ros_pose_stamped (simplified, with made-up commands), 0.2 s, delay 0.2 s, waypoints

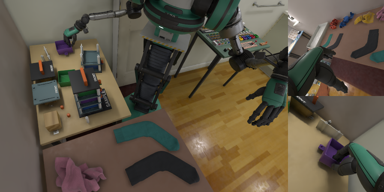R 65 -637 847, 8 -10 -99, 67 -73 13, 0, tips 15 40 124, 24 53 126, 6 53 125, -9 40 60, -21 40 54. L 380 430 1175, 0 0 -100, -100 0 0, 96, tips 15 12 123, 21 -106 124, 4 -106 126, -13 -107 122, -28 -104 102. Base. Camera 825 50 1599, -60 -5 -80, -32 93 18
right_pose: {position: {x: 0.0649, y: -0.6368, z: 0.8466}, orientation: {x: 0.930, y: 0.361, z: 0.018, w: 0.062}}
right_gripper: {position: 0.0000}
right_thumb: {thumb_x: 0.0152, thumb_y: 0.0400, thumb_z: 0.1240}
right_index: {index_x: 0.0241, index_y: 0.0526, index_z: 0.1256}
right_middle: {middle_x: 0.0062, middle_y: 0.0531, middle_z: 0.1250}
right_ring: {ring_x: -0.0095, ring_y: 0.0399, ring_z: 0.0597}
right_little: {little_x: -0.0209, little_y: 0.0396, little_z: 0.0540}
left_pose: {position: {x: 0.3800, y: 0.4300, z: 1.1752}, orientation: {x: -0.707, y: 0.707, z: 0.001, w: 0.002}}
left_gripper: {position: 0.0960}
left_thumb: {thumb_x: 0.0150, thumb_y: 0.0121, thumb_z: 0.1230}
left_index: {index_x: 0.0211, index_y: -0.1057, index_z: 0.1242}
left_middle: {middle_x: 0.0036, middle_y: -0.1064, middle_z: 0.1258}
left_ring: {ring_x: -0.0125, ring_y: -0.1069, ring_z: 0.1216}
left_little: {little_x: -0.0281, little_y: -0.1044, little_z: 0.1022}
base: {forward: 0.0000, left: 0.0000, turn_left: 0.000}

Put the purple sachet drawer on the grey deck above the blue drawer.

right_pose: {position: {x: 0.0657, y: -0.6365, z: 0.8882}, orientation: {x: 0.930, y: 0.361, z: 0.018, w: 0.062}}
right_thumb: {thumb_x: 0.0171, thumb_y: 0.0557, thumb_z: 0.1176}
right_index: {index_x: 0.0218, index_y: 0.0440, index_z: 0.1222}
right_middle: {middle_x: 0.0055, middle_y: 0.0452, middle_z: 0.1211}
right_ring: {ring_x: -0.0096, ring_y: 0.0400, ring_z: 0.0584}
right_little: {little_x: -0.0207, little_y: 0.0399, little_z: 0.0528}
left_pose: {position: {x: 0.3797, y: 0.4304, z: 1.1754}, orientation: {x: -0.707, y: 0.707, z: 0.000, w: 0.000}}
left_thumb: {thumb_x: 0.0150, thumb_y: 0.0120, thumb_z: 0.1231}
left_middle: {middle_x: 0.0037, middle_y: -0.1060, middle_z: 0.1258}
